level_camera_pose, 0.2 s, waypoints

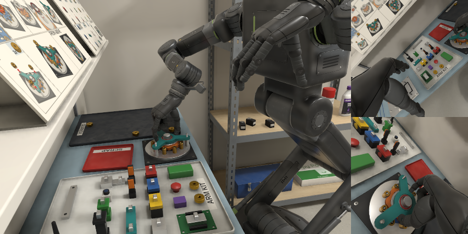R -48 400 817, 0 100 -2, -87 -1 -49, 40, tips 16 10 124, 15 84 125, 6 45 63, -10 43 56, -22 42 51. L 172 133 488, 1 100 0, 100 -1 -3, 96, tips 15 12 123, 21 -106 124, 4 -106 125, -13 -107 122, -28 -104 102. Base. Camera 1185, -2 38 93, 100 4 0
R488600454500600498413499451040t500500500i500500500m500500500r500500500l500500500 L543533372501600500600499497096t500500500i500500500m500500500r500500500l500500500 B500500500

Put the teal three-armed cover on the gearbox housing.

R488596454500600498413499451045t500496500i500503500r501499500l501499501 L543533372501600500600499498096
